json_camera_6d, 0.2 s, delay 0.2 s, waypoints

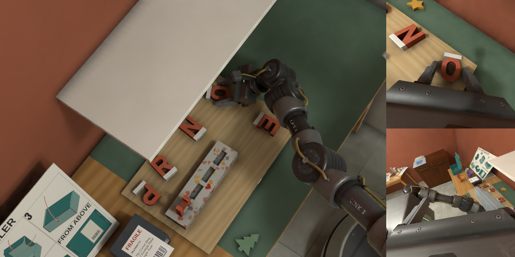R 418 -109 1152, -59 78 18, -71 -61 35, 110. L 85 -105 1779, -69 18 70, 15 -91 38, 62. Base. Camera 1634, -6 -39 -92
{"right": {"position": [0.418, -0.109, 1.152], "rotation": [-0.390, -0.078, -0.917, -0.706, -0.615, 0.352], "gripper": 0.110}, "left": {"position": [0.085, -0.105, 1.779], "rotation": [-0.706, -0.366, -0.606, 0.148, -0.914, 0.379], "gripper": 0.062}, "base": [0.000, 0.000, 0.000]}

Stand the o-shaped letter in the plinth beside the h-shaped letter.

{"right": {"position": [0.417, -0.108, 1.151], "rotation": [-0.390, -0.078, -0.917, -0.706, -0.615, 0.352], "gripper": 0.110}, "left": {"position": [0.084, -0.105, 1.780], "rotation": [-0.706, -0.366, -0.607, 0.150, -0.914, 0.377], "gripper": 0.030}, "base": [0.000, 0.000, 0.000]}
